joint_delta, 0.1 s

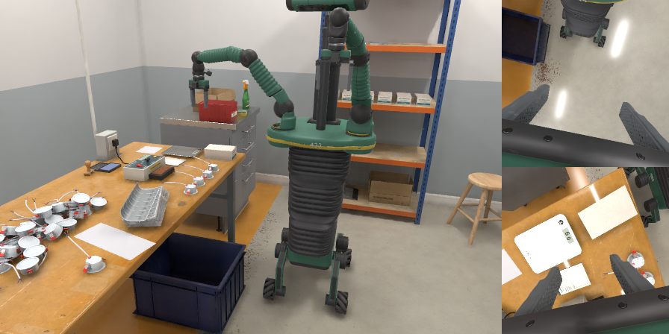R joints 80 31 -23 70 12 81 -88, 27 -694 319, 0 0 -100, 24 97 0, 76. L joints -15 19 4 47 -1 114 18, 443 75 523, 0 0 -100, 0 100 0, 110. Torso joints 593. Base. Camera 2039 188 762, -90 -26 -35, -28 96 1

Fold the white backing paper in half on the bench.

R499500500500499500501500 L500503500497500501500500 B552504501
